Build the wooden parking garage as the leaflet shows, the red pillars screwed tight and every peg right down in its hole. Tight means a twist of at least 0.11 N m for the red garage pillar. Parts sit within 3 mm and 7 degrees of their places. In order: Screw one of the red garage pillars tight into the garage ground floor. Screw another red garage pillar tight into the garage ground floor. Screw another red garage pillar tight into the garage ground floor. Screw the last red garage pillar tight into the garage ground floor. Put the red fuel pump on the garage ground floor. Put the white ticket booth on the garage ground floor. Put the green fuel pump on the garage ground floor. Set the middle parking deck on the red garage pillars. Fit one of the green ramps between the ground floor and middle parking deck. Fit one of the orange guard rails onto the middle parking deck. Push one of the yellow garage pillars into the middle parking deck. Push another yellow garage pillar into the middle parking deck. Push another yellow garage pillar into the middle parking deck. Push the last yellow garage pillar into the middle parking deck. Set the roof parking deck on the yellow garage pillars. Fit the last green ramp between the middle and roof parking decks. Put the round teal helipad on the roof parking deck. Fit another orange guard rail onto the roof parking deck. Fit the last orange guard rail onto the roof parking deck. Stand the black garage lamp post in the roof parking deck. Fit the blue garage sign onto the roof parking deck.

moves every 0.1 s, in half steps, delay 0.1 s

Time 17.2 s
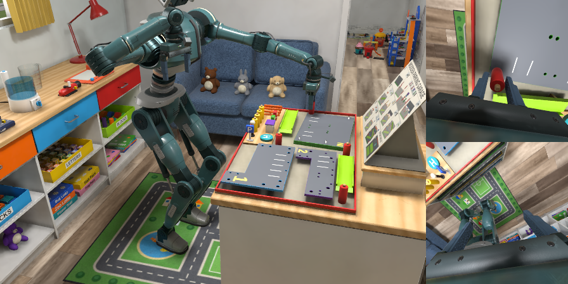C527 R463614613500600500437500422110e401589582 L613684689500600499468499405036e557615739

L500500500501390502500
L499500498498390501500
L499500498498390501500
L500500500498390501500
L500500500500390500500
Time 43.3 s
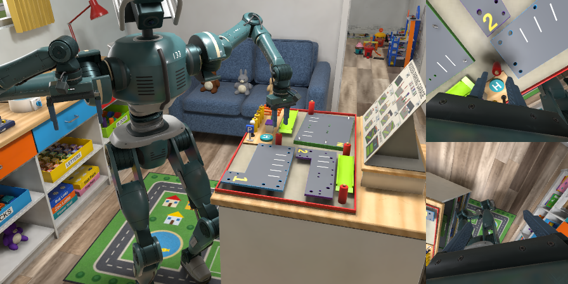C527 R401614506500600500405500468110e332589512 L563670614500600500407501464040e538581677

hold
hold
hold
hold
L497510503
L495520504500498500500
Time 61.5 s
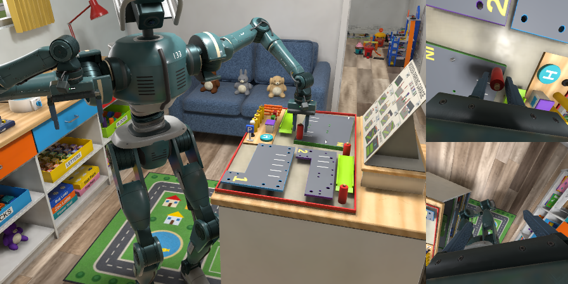C527 R401614506500600500405500468110e332589513 L586682625500600499401500513036e545586672

L500500500500392503500e500502500
L500500500498392501500
L500500500500390500500e498502501
L500500500500390500500
L500500500500390500500
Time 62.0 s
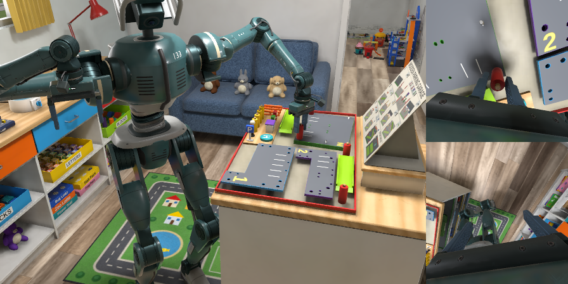C527 R401614506500600500405500468110e332589513 L586682625500600499428499430036e545586673

L500500500500392500500e500500500
L500500500498390501500
L500500500498390501500e500502500
L501500502501390502500
L500500500501392502500e502502499
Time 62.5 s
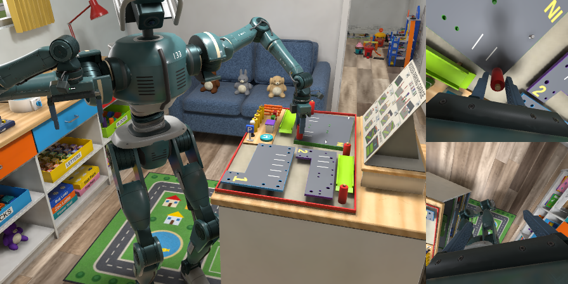C527 R401614506500600500405500468110e332589513 L586682626501600500530499405036e545585672

L500500500498392501500
L500500500498390501500e497506505
L500500500500390500500
L500500500501394502492
L500500500501428502500
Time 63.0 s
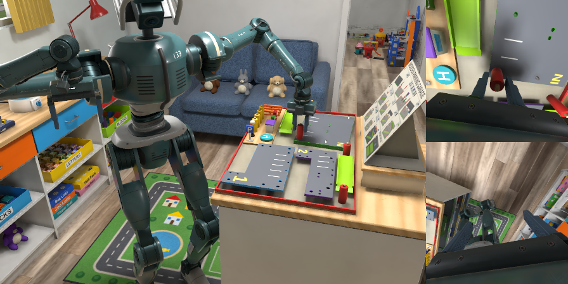C527 R401614506500600500405500468110e332589513 L587682625501600500593499464036e545586673

L500500500500468500492
hold
L500500500500500500492
hold
L500500500500504500500
L500500500499536498500
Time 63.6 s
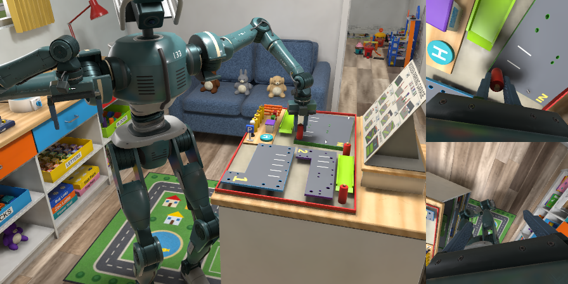C527 R401614506500600500405500468110e332589513 L586682626500600501600500496026e545586672

L502500499499578498500e497502503
L502500499500602500500
L500500500499608498500
L499500498499610498500e497500503
L499500498500610497500
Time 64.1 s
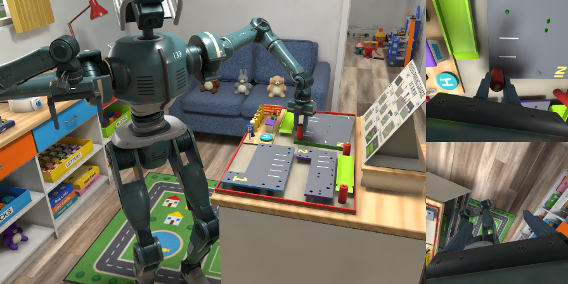C527 R401614506500600500405500468110e332589513 L587682625500600500576500435026e545586672

L499500498500610497500
L498500501499610498500e497500503
L498500501500610500500
L498500501499608498500
L498500501499608498500e498502501
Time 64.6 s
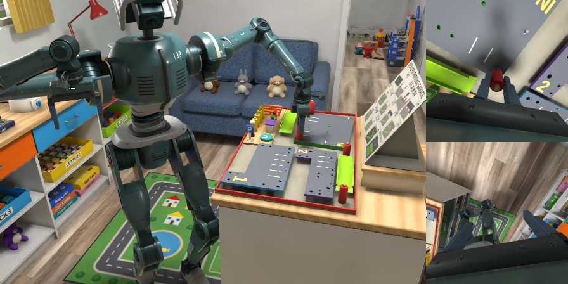C527 R401614506500600500405500468110e332589513 L587682625501600500486500401026e545586672

L498500501500608500500
L498500501500610500500
L498498504500610500500e498500501
L498498504502610499500
L500498503500608497500e498502501
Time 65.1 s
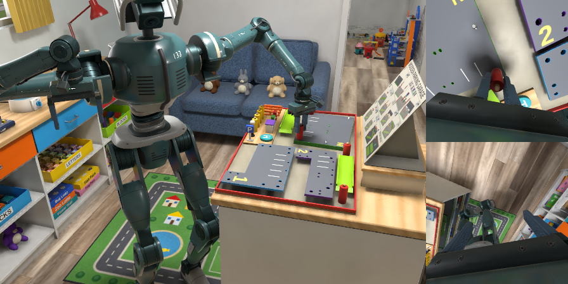C527 R401614506500600500405500468110e332589513 L586682625499600499406499467026e545586672

L500498503500610500500
L500498503500610500500e500502500
L501498502502608499500
L503498503500608497500
L503498503499610498500e498502501
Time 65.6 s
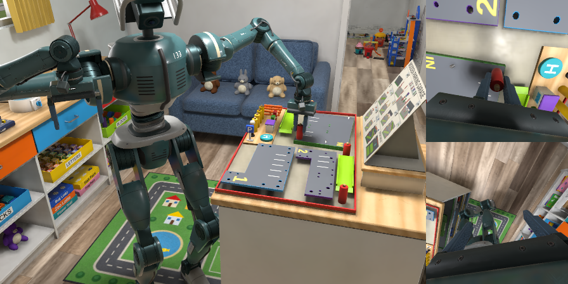C527 R401614506500600500405500468110e332589513 L586683625499600500415499553026e545586672

L503498503500610497500
L504498502500610497500
L504498502500608497500e500500500
L503498500500608497500
L503498500500608497500e500502500
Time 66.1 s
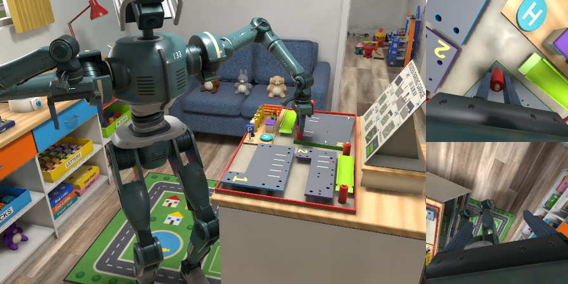C527 R401614506500600500405500468110e332589513 L586683625499600501498499600026e546586672

L503498500499574498500
L503498500500532500500
hold
hold
L503498500499498498510
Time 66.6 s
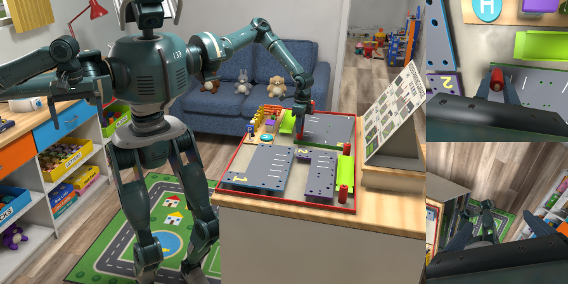C527 R401614506500600500405500468110e332589513 L586683626499600501550500587026e546586672

hold
hold
hold
L499500498500498500500
L500500500500464500500
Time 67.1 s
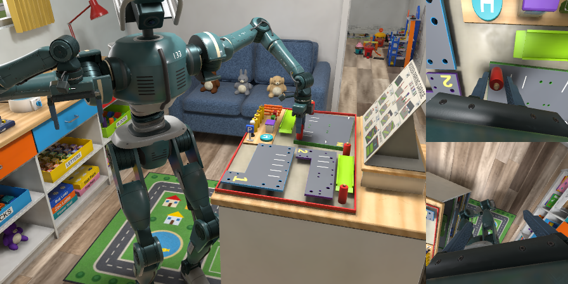C527 R401614506500600500405500468110e332589513 L586682626500600500549500587036e545586672

L500500500501422502500e502504499
L500500500501398502500
L499500498498392501500
L500500500498390501500e500500500
L500500500500390500500
